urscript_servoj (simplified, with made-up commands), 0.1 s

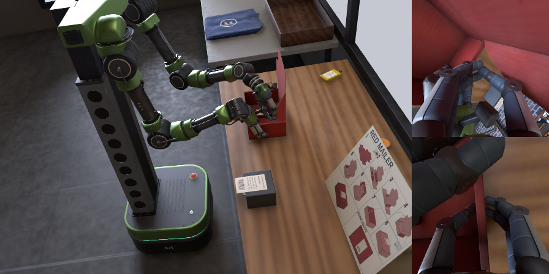R joints -1 3 108 40 -87 86, 566 -147 33, 44 0 -90, 2 -100 1, 8, tips 0 -11 146, 12 15 147, -12 13 148. L joints -28 18 94 36 -47 146, 616 -149 118, 32 -44 -84, 50 -68 54, 0, tips 0 4 144, 12 -3 145, -12 -2 145. Torso joints 558. Base. Camera 518 -1466 1235, -11 74 -67, 99 2 -15
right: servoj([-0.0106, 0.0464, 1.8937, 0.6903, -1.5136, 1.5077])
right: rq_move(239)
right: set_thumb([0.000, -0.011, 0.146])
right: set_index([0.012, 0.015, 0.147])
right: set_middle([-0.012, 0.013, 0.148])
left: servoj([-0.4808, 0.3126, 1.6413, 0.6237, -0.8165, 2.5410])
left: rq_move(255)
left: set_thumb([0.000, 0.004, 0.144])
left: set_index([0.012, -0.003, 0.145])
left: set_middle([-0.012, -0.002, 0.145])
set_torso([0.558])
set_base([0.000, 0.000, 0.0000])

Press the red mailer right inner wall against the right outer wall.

right: servoj([0.0702, 0.0543, 1.8550, 0.8611, -1.5567, 1.4239])
right: rq_move(255)
right: set_thumb([0.000, 0.002, 0.140])
right: set_index([0.012, 0.004, 0.143])
right: set_middle([-0.012, -0.001, 0.142])
left: rq_move(254)
left: set_thumb([0.000, 0.003, 0.144])
left: set_index([0.012, -0.003, 0.146])
left: set_middle([-0.012, -0.003, 0.146])
set_base([0.000, 0.000, -0.0001])
